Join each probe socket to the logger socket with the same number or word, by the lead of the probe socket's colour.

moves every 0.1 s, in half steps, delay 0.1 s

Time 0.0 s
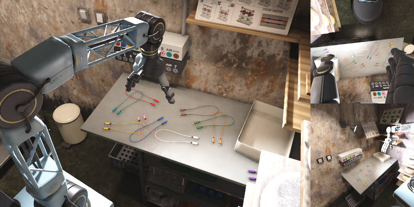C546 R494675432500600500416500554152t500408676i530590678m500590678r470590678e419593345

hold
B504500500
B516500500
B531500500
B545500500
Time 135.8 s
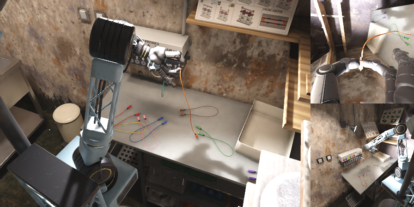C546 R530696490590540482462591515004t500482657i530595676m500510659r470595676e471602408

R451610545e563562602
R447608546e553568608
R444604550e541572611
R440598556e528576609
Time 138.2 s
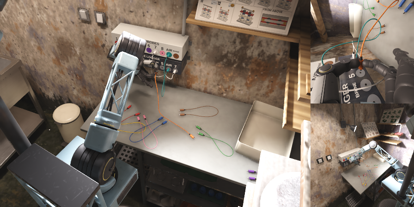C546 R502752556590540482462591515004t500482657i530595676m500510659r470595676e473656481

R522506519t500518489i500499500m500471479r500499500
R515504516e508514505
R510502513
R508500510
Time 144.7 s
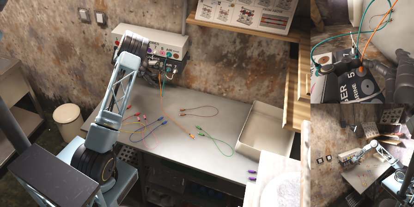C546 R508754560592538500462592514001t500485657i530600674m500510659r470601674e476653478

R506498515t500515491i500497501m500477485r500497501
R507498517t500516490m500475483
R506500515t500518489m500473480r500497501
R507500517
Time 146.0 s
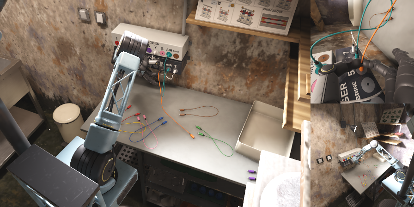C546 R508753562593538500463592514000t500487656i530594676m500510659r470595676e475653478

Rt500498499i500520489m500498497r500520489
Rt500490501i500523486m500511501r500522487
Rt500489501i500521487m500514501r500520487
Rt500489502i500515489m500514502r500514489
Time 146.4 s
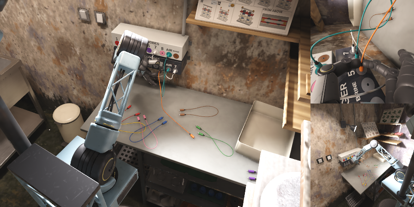C546 R508754562593538500462592514005t500484656i530610668m500512658r470610668e475653478

Rt500494501m500508501
R499498498m500502501
Rm500499500r500504496
Rm500498500
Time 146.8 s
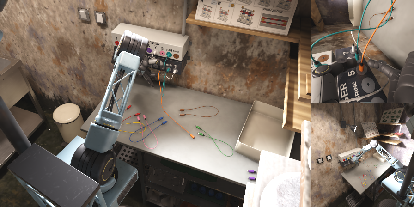C546 R509753562593538500462592514027t500474658i530625657m500524660r470621660e475653478

Rr500503497
Rt500501501r500503497
hold
R497500499r500503497
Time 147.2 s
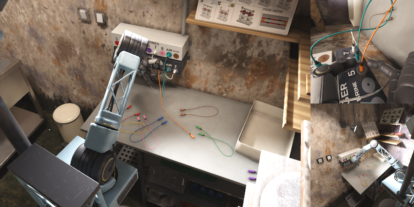C546 R509753562593538500463592514025t500474658i530625657m500523660r470620661e475653478

R484496491t500501500e501496497
R466490479r500503497
R455476455r500503497
R448460432r500503497e486444465
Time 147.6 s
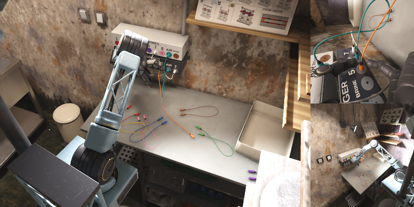C546 R505753560592538500462592514024t500475658i530625657m500523660r470619662e475652478

R452436420r500506494e488426447
R462416418e486416432
R466404419e483412423
R465404417e479412418
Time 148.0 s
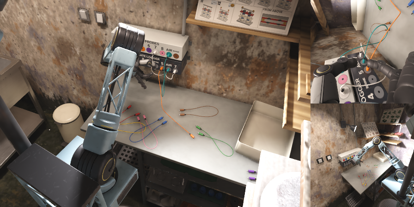C546 R496740545593538501462592514024t500475658i530625657m500523660r470618663e471637467

R462414403e475414413
R463434390501506502500e475422413
R502474390503526514500e500448429
R550512401506550528500e531474447
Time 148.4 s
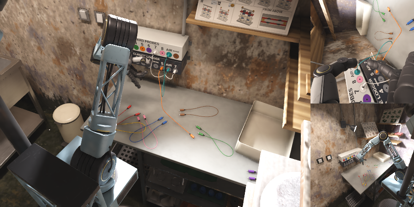C546 R488723525592538500462591515024t500475658i530625657m500523660r470619662e466619449

R580536413511562534500e550490457
R583542416518566534500e556494457
R581540417521566532500e558494451
R581544421525566531500e560494449
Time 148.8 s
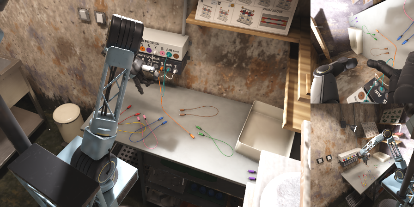C546 R500728505577558472454580539024t500475658i530625657m500523660r470619662e474615439

R583548427526566528500
R580552430528564523500
R577558438531564520500
R574562448533564517500
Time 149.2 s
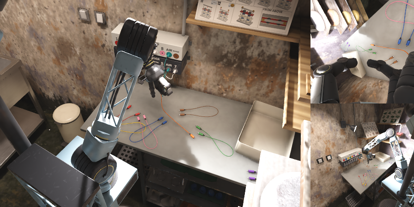C546 R516739489546577456467561572024t500475658i530625657m500523660r470619662e486614428

R573568456534564515500e562514454
R572572465534564510500e562518456
R569576473536564505500e556520463
R566578481537564501500e552520469
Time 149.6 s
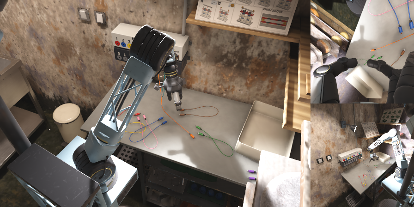C546 R530753480517590461501540592024t500475658i530625657m500523660r470619662e498617419

R566580487535564497500
R565582490534564493500
R565578492534564489500
R560572494532560488500
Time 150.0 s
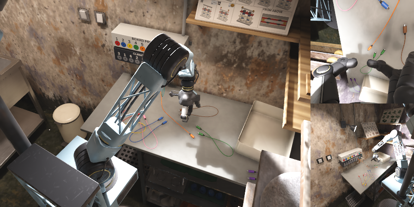C546 R544770477504598479545517588024t500475658i530625657m500523660r470619662e508622415

R547562494525546488500
R531556497516532492500
R513548499509516495500
R503540501e513518516
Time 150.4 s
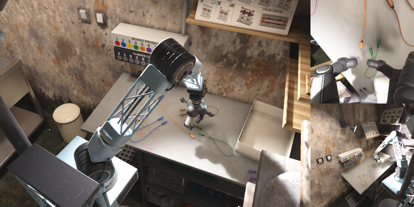C546 R554784476507600494574499567024t500475658i530625657m500523660r470619662e513626415

R498524501e508512510
Re501504504
R498500501
hold
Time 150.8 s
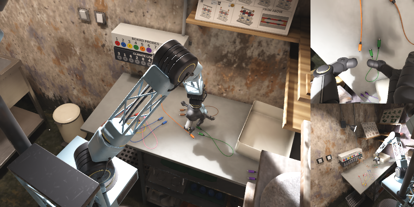C546 R555790476508600496576497565024t500475658i530625657m500523660r470619662e515629418

hold
hold
R492514507503504501500
R482532515506510504500
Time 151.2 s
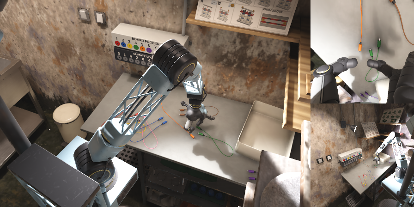C546 R554790476508600496575497566024t500475658i530625657m500523660r470619662e515629418

R478554519509512507500
R479566519509512507500
R487572511e533544524
R495568504503504501500e529542525
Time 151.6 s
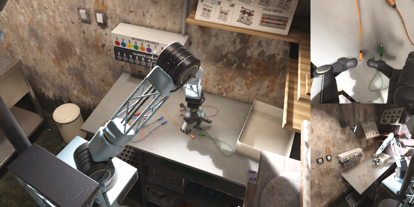C546 R550800480504600500580497559024t500475658i530625657m500523660r470619662e519634422

R501552497e521532520
R505534492502500499500e513520510
R508516488e508508499
R509506486e506502493
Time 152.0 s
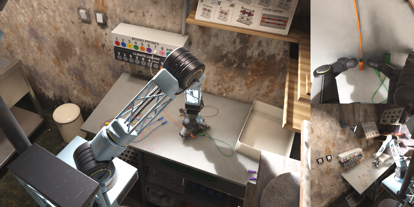C546 R550811480503600502581497558024t500475658i530625657m500523660r470619662e524642426

R507502491e503502497
R502506495e503504501
Re501504502
R500504500
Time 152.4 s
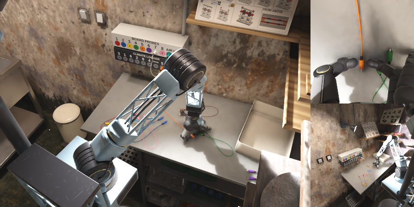C546 R551812478503600502581496558024t500476658i530625657m500523660r470619662e525642425

Rt500501500m500498500
Rt500504501m500495500
Rm500495500
Rm500495500
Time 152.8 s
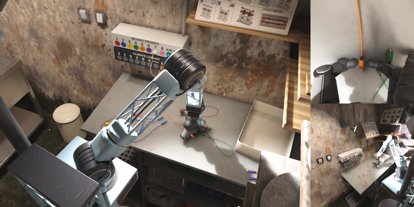C546 R551812478503600502581497558021t500477657i530625657m500521660r470619662e525642425

Rt500503501m500495500
Rt500503501m500495500
Rm500495500
Rt500503500m500495500
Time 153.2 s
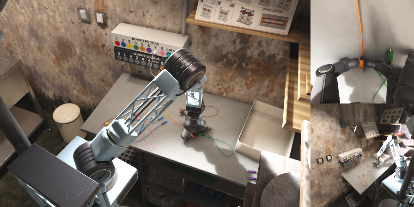C546 R551812478503600502581497558011t500481658i530625657m500515660r470619662e525642425

Rt500502499i500499501m500495497r500505495
Rt500509495i500496504m500484490r500502498
Rt500515490i500492507m500475481r500498501
Rt500516489i500491508m500473480r500495504
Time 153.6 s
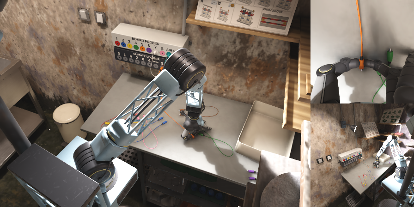C546 R551812478503600502581496558007t500482657i530624657m500512660r470618662e525642425

Rt500517490i500492507m500473481r500495504
Ri500491507m500473482r500495503
Ri500493505r500495503
Ri500494504r500495504
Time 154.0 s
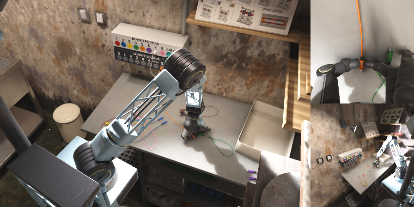C546 R552812478504600502581496558005t500483656i530615665m500511659r470614666e525642425

Rr500492505
R499500498
R499492498i500493505
R497480499i500493505r500492505
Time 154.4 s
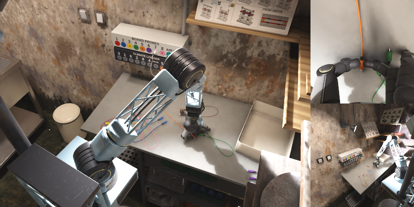C546 R552812478504600503581495558005t500483656i530612667m500511659r470611668e524642425

R498462501499500503500r500492505
R496446501499496503500i500499500m500473481r500494503
R483424507497480508500
R466406513494460513500
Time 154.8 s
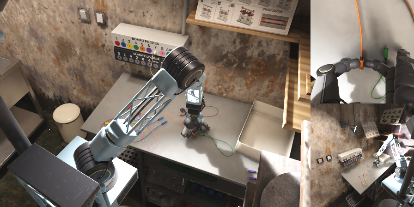C546 R551805478503600502581496559005t500483656i530605672m500511659r470602673e522637421

R453396518492442518500i500504497r500497501
R442390523490432519500r500496502e497474448
R436388527491430514500e485472461
R429386528494430511500r500496501
